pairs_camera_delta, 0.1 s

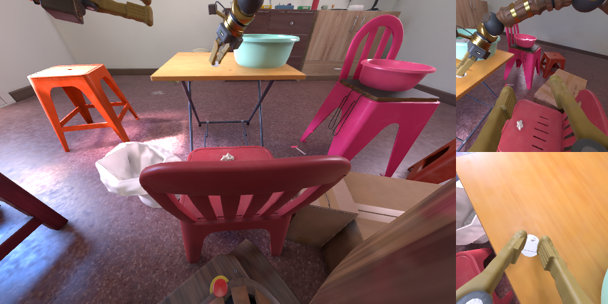R -47 -352 576, -52 33 79, 61 -50 62, 17. L -144 -248 254, 92 -5 40, 40 25 -88, 52. Camera 663, 1 -76 -65

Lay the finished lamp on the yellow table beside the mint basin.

R: position x=-1 y=+13 z=+12 rotation rx=+0.6 ry=+0.0 rz=+0.2 grip=-17 | L: position x=+0 y=+0 z=+0 rotation rx=+0.0 ry=+0.1 rz=+0.0
